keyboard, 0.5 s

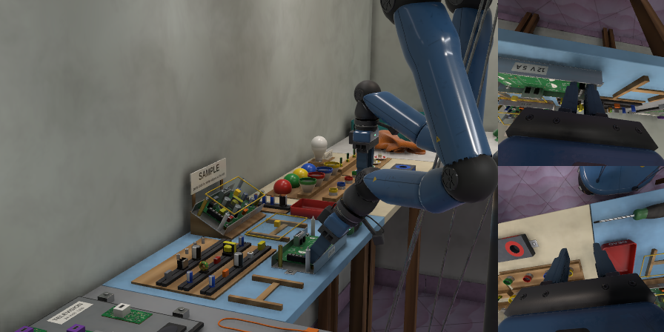R 327 534 2059, 0 100 0, -43 0 -90, 46. L 144 616 1612, -55 81 21, -42 -5 -90, 17. Base. Camera 650, 0 24 97, 100 1 0

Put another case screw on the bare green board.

L> x5 B 0 0 0.1
